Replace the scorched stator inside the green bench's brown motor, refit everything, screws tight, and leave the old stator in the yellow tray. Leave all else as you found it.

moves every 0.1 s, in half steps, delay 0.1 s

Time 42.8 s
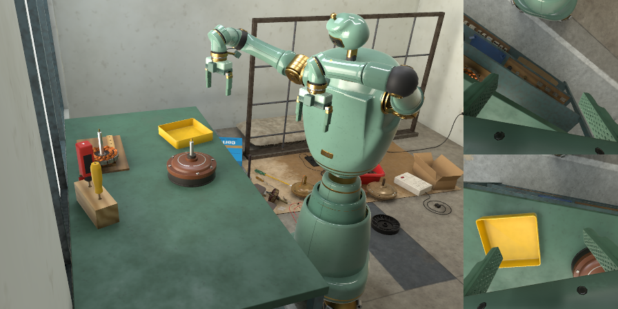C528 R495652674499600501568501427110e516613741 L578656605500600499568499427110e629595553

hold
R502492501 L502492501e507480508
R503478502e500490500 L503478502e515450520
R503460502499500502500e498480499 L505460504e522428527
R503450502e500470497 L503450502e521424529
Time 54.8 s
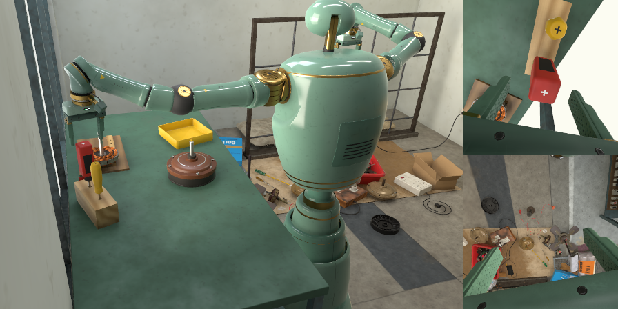C528 R639637744501600500411501455110e697602705 L396652550496600501420497440071e468616556

L496564502498500499493
L500560500
L500552500502502501496
L500538500
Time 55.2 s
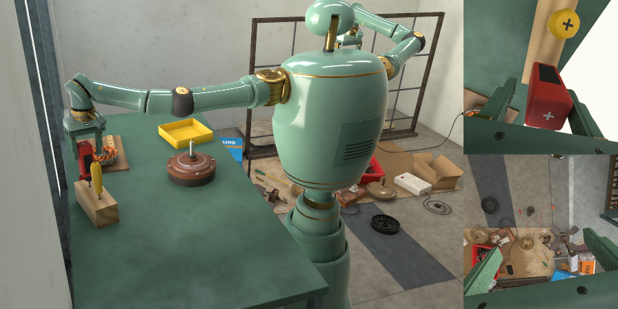C528 R639637744501600501411501455110e697602705 L395665550497600498420497440060e469618556

L501526498
L501514498
hold
hold
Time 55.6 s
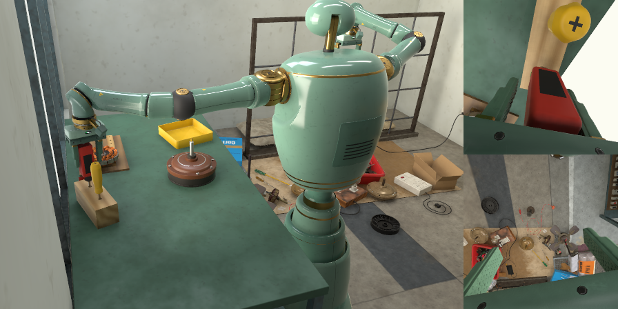C528 R639637744501600501411501455110e697602705 L395670550497600499420496441060e469619554

L500498500500500500460
L501498498500500500460
L502500501500500500460
L502500501500498500490
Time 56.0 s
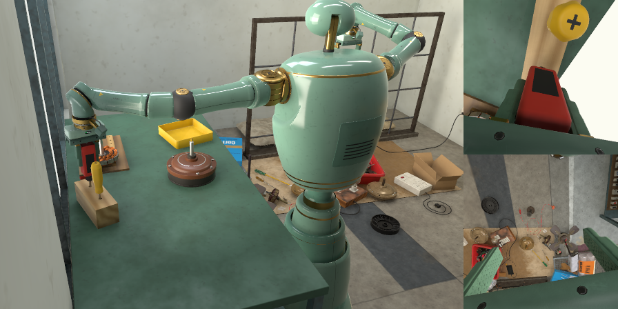C528 R639637744501600501411501455110e697602705 L395670550497600499420497441042e469619554

L502500501500500500490
L500500500500500500490
hold
hold
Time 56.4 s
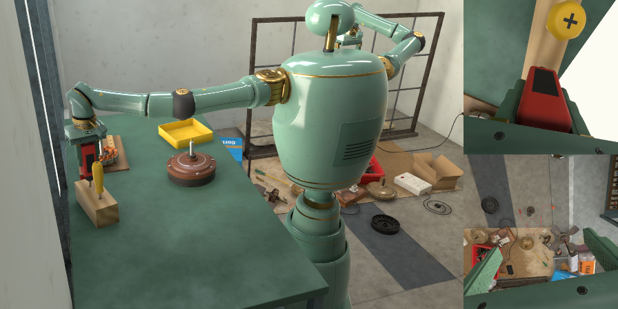C528 R639637744501600501411501455110e697602705 L395670550497600499420497440042e469619554

hold
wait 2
R479500491502496504500 L503482500
R454502481504490508500 L503464500
R429504470507486513500 L503444500
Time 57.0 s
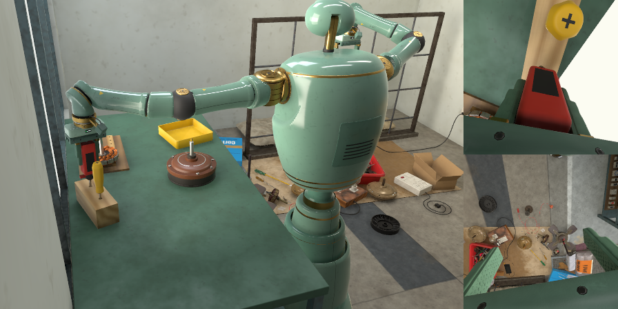C528 R636637742499600502412500453110e696602706 L395668550497600499420497440042e469619554

R412506464510482516496 L501428498
R401506458511480519500 L501416498
R396504457511480521500 L505416504499498502500
R396504457511480521500 L519436530499494502500e506504489
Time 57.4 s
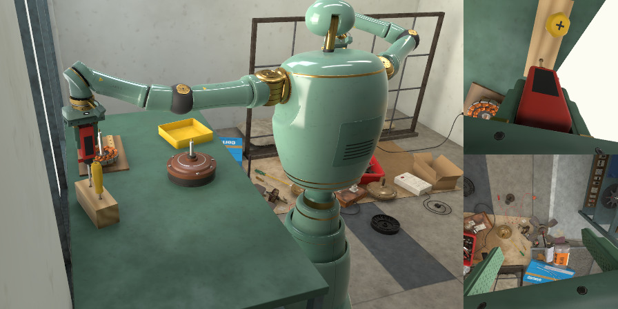C528 R617638735487599508419494442106e692601709 L395653551497600500420497440042e468616557

R395504456511478521497 L540456559500488500500
R396504457511478519500 L555478579501484498500
R396504457511480519500 L563488588502482497500
R396504457511480521500 L565492592502482497500
